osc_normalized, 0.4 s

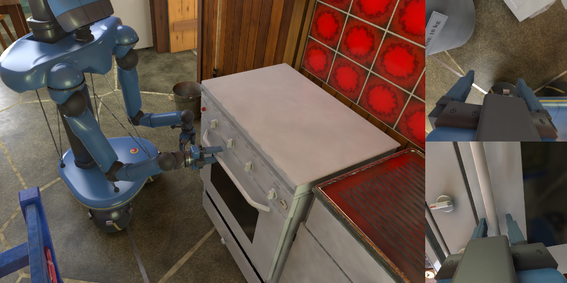R 672 -101 652, 81 59 -5, -4 -4 -100, 43. L 394 231 325, 0 0 -100, -21 -98 0, 94. Camera 923 -1061 1564, -21 73 -65, 95 31 4

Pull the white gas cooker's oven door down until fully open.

[-0.003, -0.002, 0.000, 0.000, 0.000, 0.000, 1.00, 0.000, 0.000, 0.000, 0.000, 0.000, 0.000, -1.00]
